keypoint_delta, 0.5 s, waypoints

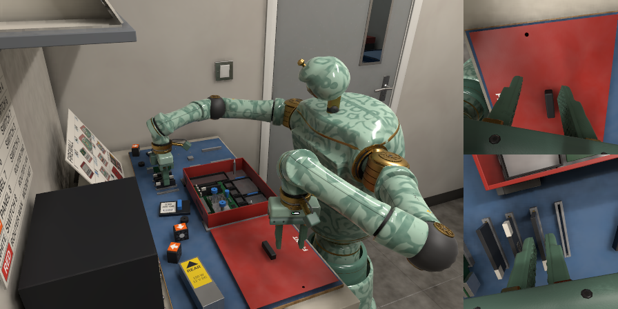R -233 657 1060, 1 100 0, 37 -1 -93, 13. L 143 575 645, 0 100 0, -100 0 -3, 44. Base. Camera 703, 0 46 89, 100 -1 0

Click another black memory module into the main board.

R501494500503499488494500511 L500500500500500500500500500 B500500500
